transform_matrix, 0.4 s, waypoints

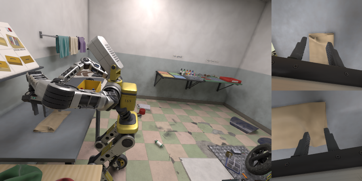R 436 6 862, 0 0 -100, 10 -100 0, 36. L 409 256 972, 0 0 -100, 98 -17 0, 49. Base. Camera -33 876 1400, -9 -93 -35, -99 5 13
right matrix: 0.995 0.096 -0.002 0.436 0.096 -0.995 0.002 0.006 -0.001 -0.003 -1.000 0.862; gripper: 0.036
left matrix: 0.174 0.985 -0.002 0.409 0.985 -0.174 0.000 0.256 -0.001 -0.002 -1.000 0.972; gripper: 0.049
base: 0.000 0.000 0.000

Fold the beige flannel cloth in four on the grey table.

right matrix: 0.998 0.055 -0.001 0.436 0.055 -0.998 0.002 0.007 -0.001 -0.002 -1.000 0.835
base: 0.000 0.000 -0.001
